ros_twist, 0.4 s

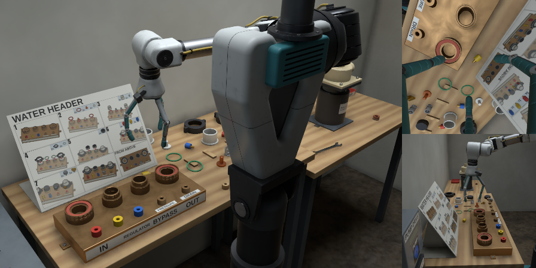R 516 -73 176, 6 -3 -100, 100 1 6, 106, tips 0 -58 200, 52 30 200, -51 30 199. Base. Camera -439 560 787, 66 -58 -47, -65 -76 1

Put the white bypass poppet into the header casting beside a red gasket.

twist: {linear: {x: 0.108, y: -0.223, z: -0.092}, angular: {x: 0.07, y: 0.08, z: -0.75}}
gripper: {position: 0.071}
thumb: {thumb_x: 0.000, thumb_y: 0.040, thumb_z: 0.000}
index: {index_x: -0.032, index_y: -0.019, index_z: 0.000}
middle: {middle_x: 0.032, middle_y: -0.019, middle_z: 0.000}
cmd_vel: {linear: {x: 0.000, y: 0.000}, angular: {z: 0.000}}
